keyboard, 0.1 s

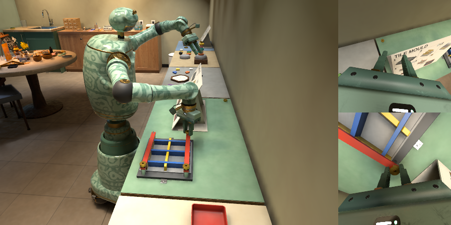R 82 585 954, 0 100 0, -67 0 74, 25. L 179 319 1484, 51 77 -38, -59 0 -81, 40. Base. Camera 652, -1 45 89, 100 2 0

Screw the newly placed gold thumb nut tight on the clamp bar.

R> e5 z15
